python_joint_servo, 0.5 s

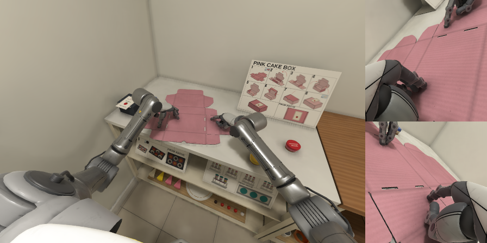R joints 45 12 -41 82 37 -54 3, 723 71 850, 15 18 -97, 63 74 23, 0, tips 27 86 101, 31 128 127, 6 43 71, -11 40 63. L joints 19 31 -1 109 40 -85 -6, 632 352 875, 3 1 -100, -91 42 -2, 104, tips 9 10 133, 25 -113 135, 6 -117 134, -11 -113 131. Torso joints 729. Base. Head 25 43. Camera 128 34 1433, 66 30 -69, 42 -91 0
right.servo_j([0.778, 0.213, -0.715, 1.424, 0.651, -0.942, 0.051])
right.gripper.move(0.000)
right.move_thumb(0.027, 0.086, 0.101)
right.move_index(0.031, 0.128, 0.127)
right.move_middle(0.006, 0.043, 0.071)
right.move_ring(-0.011, 0.040, 0.063)
left.servo_j([0.338, 0.533, -0.014, 1.903, 0.701, -1.491, -0.103])
left.gripper.move(0.104)
left.move_thumb(0.009, 0.010, 0.133)
left.move_index(0.025, -0.113, 0.135)
left.move_middle(0.006, -0.117, 0.134)
left.move_ring(-0.011, -0.113, 0.131)
torso.move(0.729)
base.move(0.000, 0.000, 0.000)
head.move(0.428, 0.754)

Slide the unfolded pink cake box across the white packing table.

right.servo_j([0.594, 0.220, -0.736, 1.717, 0.382, -1.108, 0.270])
right.move_thumb(0.028, 0.086, 0.101)
right.move_index(0.032, 0.108, 0.134)
right.move_middle(0.006, 0.043, 0.070)
left.servo_j([0.261, 0.544, 0.012, 1.985, 0.803, -1.521, -0.189])
left.gripper.move(0.094)
left.move_thumb(0.009, 0.011, 0.133)
left.move_index(0.025, -0.112, 0.135)
left.move_middle(0.008, -0.106, 0.137)
head.move(0.426, 0.755)
